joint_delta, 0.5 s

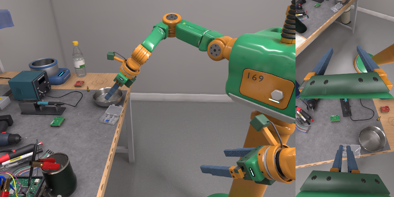R joints 3 104 -19 112 57 -66 -87, 356 -476 131, 33 -51 -79, -85 -52 -2, 12. L joints 112 41 -132 105 -18 35 -85, 338 6 137, -9 -76 -65, -99 12 1, 80. Torso joints 751. Camera 715 166 545, -57 -64 -51, -75 67 -1

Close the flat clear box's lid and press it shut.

R502496370635262448904500 L500500500501500500500500
